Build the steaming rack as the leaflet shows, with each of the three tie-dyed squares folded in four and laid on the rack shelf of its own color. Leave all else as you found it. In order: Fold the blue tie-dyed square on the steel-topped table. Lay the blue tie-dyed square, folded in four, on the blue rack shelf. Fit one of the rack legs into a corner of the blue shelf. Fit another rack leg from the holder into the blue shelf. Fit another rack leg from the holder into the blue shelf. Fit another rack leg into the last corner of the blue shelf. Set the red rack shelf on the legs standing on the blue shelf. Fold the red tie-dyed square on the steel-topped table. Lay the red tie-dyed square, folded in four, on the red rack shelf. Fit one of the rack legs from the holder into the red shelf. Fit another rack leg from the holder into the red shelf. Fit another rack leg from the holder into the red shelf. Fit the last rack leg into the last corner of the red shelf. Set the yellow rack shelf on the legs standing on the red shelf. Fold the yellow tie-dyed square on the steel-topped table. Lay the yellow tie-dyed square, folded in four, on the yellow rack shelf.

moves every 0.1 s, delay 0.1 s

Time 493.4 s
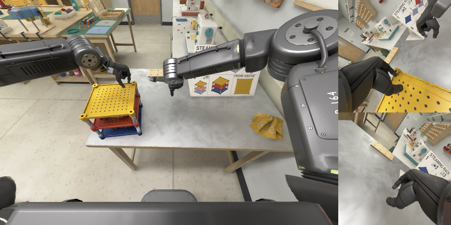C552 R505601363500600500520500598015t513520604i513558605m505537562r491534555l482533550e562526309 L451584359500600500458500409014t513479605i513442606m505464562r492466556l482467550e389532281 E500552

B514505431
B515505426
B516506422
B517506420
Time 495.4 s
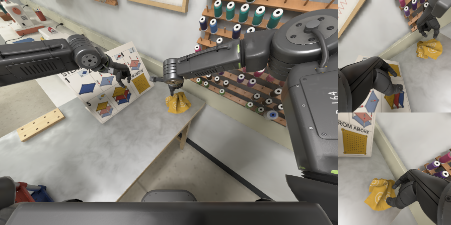C552 R505600362500600500520500598015t513520604i513558605m505537562r491534555l482533550e563525308 L451584359500600500458500409014t513479605i513442606m505464562r492466556l482467550e389532283 E500552

hold
hold
R501503500
R501508501e501513504
R501515502e502521506
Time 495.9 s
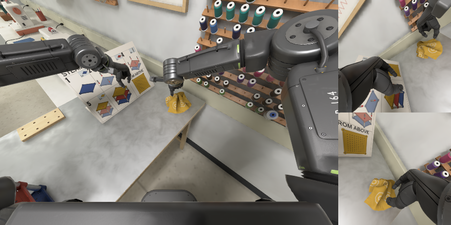C552 R505601363500600500520500598015t513520604i513558605m505537562r491534555l482533550e563526308 L452584359500600500458500409014t513479605i513442606m505464562r492466556l482467550e390532283 E500552

R501521503
R501527504
R500530504e496529507
R500532504500500500500e498532506
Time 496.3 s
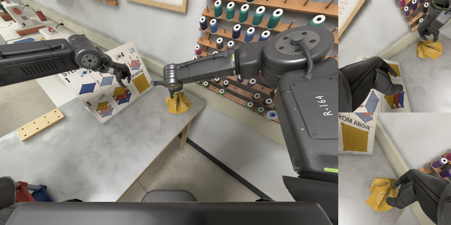C552 R505607364500600500520500598015t513520604i513558605m505537562r491534555l482533550e563532310 L451584359500600500458500409014t513479605i513442606m505464562r492466556l482467550e390532283 E500552

R500532503
R501532502
R501532501500501500500e496529503
R501532501e497532503
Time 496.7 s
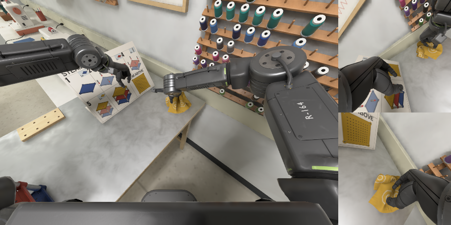C552 R504618365500600499520501598015t513520604i513558605m505537562r491534555l482533550e562542312 L452584359500600500458500409014t513479605i513442606m505464562r492466556l482467550e390532283 E500552

R501532501e497532501
R501530500e496525500
R501527500
R500520499
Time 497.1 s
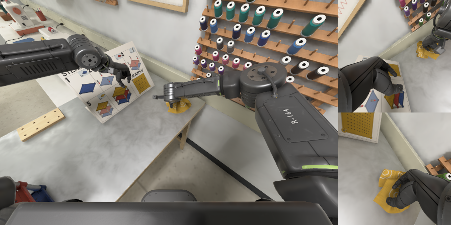C552 R505629366500600499521501598015t513520604i513558605m505537562r491534555l482533550e561552313 L452584359500600500458500409014t513479605i513442606m505464562r492466556l482467550e390532283 E500552

R500515499e498516499
hold
hold
hold
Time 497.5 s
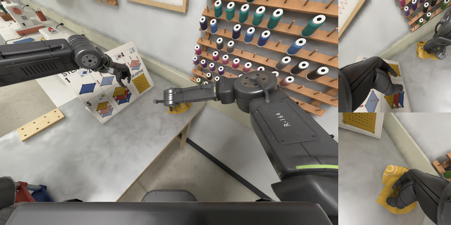C552 R504636366500600499521501598015t513520604i513558605m505537562r491534555l482533550e560557312 L452584359500600500458500409014t513479605i513442606m505464562r492466556l482467550e390532283 E500552

hold
R501500499
R501501499
R501503499
R501504499
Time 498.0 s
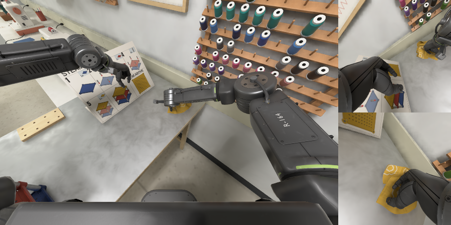C552 R505636366500600499521501598015t513520604i513558605m505537562r491534555l482533550e560557312 L452584359500600500458500409014t513479605i513442606m505464562r492466556l482467550e390532283 E500552

R501505499
R501505498
R501506498
R501505498
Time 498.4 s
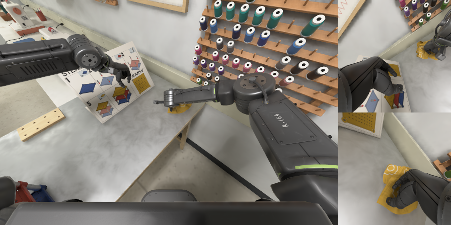C552 R504637367500600500521500598015t513521604i513558605m505537562r491534555l482533550e560558313 L452584359500600500458500409014t513479605i513442606m505464562r492466556l482467550e390532284 E500552

Rt500503500i500497500
Rt501508499i501493499m500500498r500500498l501500498
Rt501510498i501490498m500500497
Rt501509498r500500497
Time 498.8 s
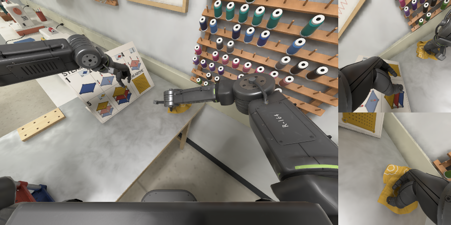C552 R504637367500600500521500598010t513524604i513555605m506537561r491534554l482533549e560558313 L452584359500600500458500409014t513479605i513442606m505464562r492466556l482467550e390532284 E500552

Rt500504499i500497499m500500497l501500498
Rt500499501i500501501r500500498
Rt500497501i500503501m500500497r500500498l500500498
Rt500496501i500504501m500500499r500501498
R501503499i499503501r500501500
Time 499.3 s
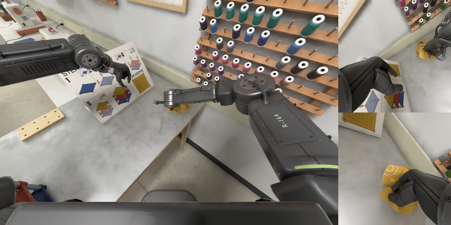C552 R504637367500600500521500598001t513530602i514550603m506537557r492534551l482533546e560558313 L452584359500600500458500409014t513479605i513442606m505464562r492466556l482467550e390532284 E500552

Ri499504502m500500502l500500501
Rt499496502r500500502
Rm500500502l500500502
Rm500500502r500500502
hold
Rt500498501i500503501
Rt500503500i500498500
Rt501507498i501494498m500500498r500500498l501500499
Rt501511497i501490497m500500497l501501498
Rt501510497r500500498
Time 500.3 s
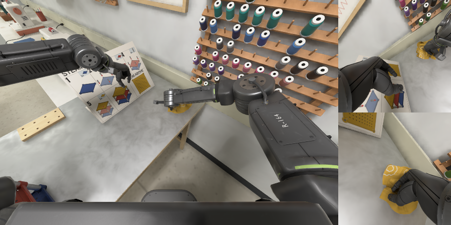C552 R504637367500600500521501598000t513531603i514548604m506537560r492534553l482533548e560558313 L452584359500600500458500409014t513479605i513442606m505464562r492466556l482467550e390532284 E500552

Rm500500497r500500498l500500498
Ri501493498r500500498l500500498
Rt501508497m500500497r500500498
R502504499i501492497r500500498l500501498
Rt501509497m500500498r500501498
Rm500501498
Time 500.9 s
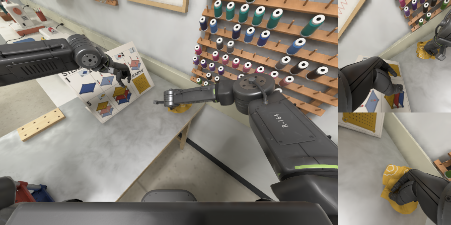C552 R504637367500600499521501598000t513533603i514546604m506537554r492534549l482534544e560558313 L452584359500600500458500409014t513479605i513442606m505464562r492466556l482467550e390532284 E500552

R502503499r500501498l500501499
hold
Rr500501499
R501504499
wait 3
R502504499
R501500500t501508497
R502500499i501493498
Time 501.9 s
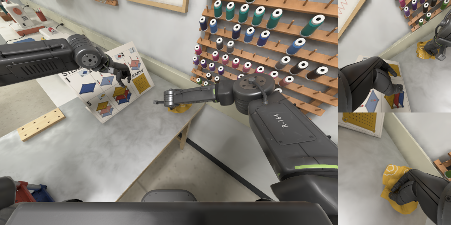C552 R504637367500600499521501598000t513533603i514546604m506538553r492536547l482535543e560558313 L452584359500600500458500409014t513479605i513442606m505464562r492466556l482467550e390532284 E500552

Rt501507498i501494498
R502496497
R502493497
R502489497500498500500
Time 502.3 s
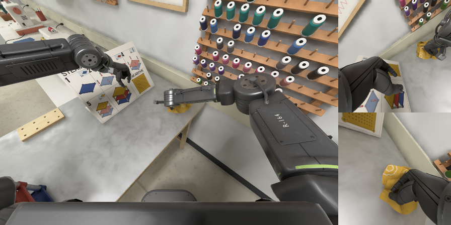C552 R505636366500600499521501598000t513533603i514546604m506538553r492536547l482535543e561557312 L452584359500600500458500409014t513479605i513442606m505464562r492466556l482467550e390532283 E500552

R503487497500497500500
R504487496500496500500
R505487495501495500500
R505488495501495500500
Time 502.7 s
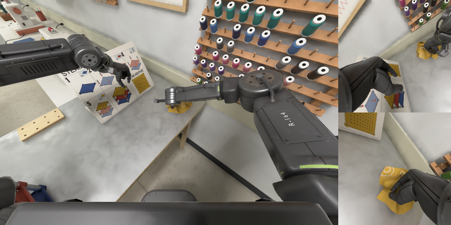C552 R505632365500600499517501598000t513533603i514546604m506538553r492536547l482535543e563555312 L452584359500600500458500409014t513479605i513442606m505464562r492466556l482467550e390532283 E500552

R505490495500496500500
R504492496500497500500
R503495497
R502497498
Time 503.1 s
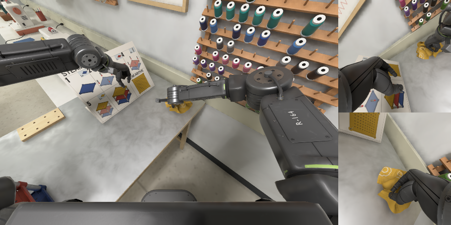C552 R507629364500600500513500599000t513533603i514546604m506538553r492536547l482535543e566553312 L451584359500600500458500409014t513479605i513442606m505464562r492466556l482467550e389532283 E500552

hold
hold
hold
hold
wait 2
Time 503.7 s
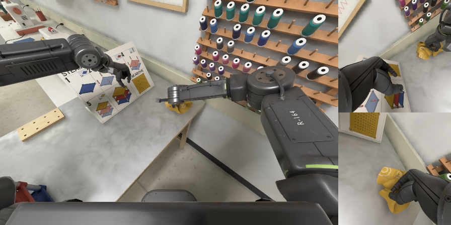C552 R507629364500600500512500599000t513534603i514546604m506538553r492536547l482535543e567552312 L452584359500600500458500409014t513479605i513442606m505464562r492466556l482467550e390532283 E500552

hold
hold
hold
hold
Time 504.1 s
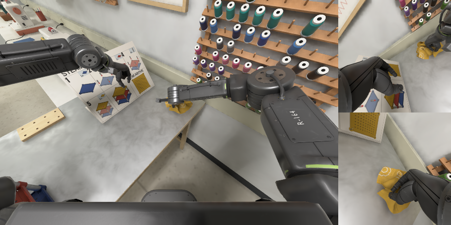C552 R507629364500600500512500599000t513534603i514546604m506538553r492536547l482535543e567552312 L452584359500600500458500409014t513479605i513442606m505464562r492466556l482467550e390532283 E500552

hold
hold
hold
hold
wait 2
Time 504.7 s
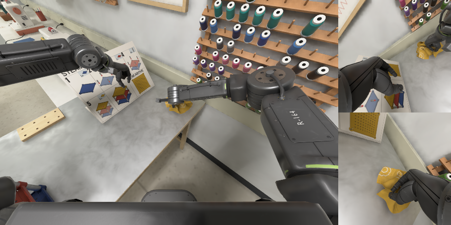C552 R507629364500600500512500599000t513534603i514546604m506538553r492536547l482535543e567552312 L452584359500600500458500409014t513479605i513442606m505464562r492466556l482467550e390532283 E500552

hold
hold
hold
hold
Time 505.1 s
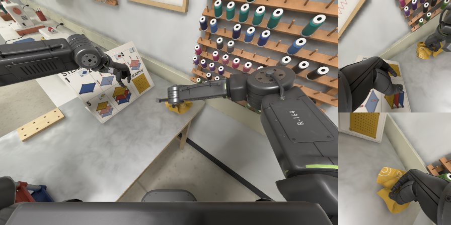C552 R507629364500600500512500599000t513534603i514546604m506538553r492536547l482535543e567552312 L452584359500600500458500409014t513479605i513442606m505464562r492466556l482467550e390532283 E500552

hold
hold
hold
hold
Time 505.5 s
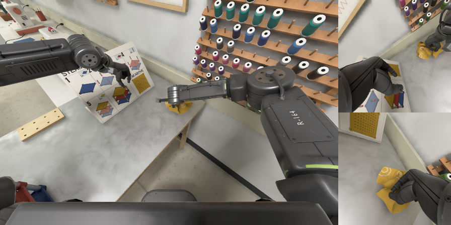C552 R507629364500600500512500599000t513534603i514546604m506538553r492536547l482535543e567552312 L452584359500600500458500409014t513479605i513442606m505464562r492466556l482467550e390532283 E500552

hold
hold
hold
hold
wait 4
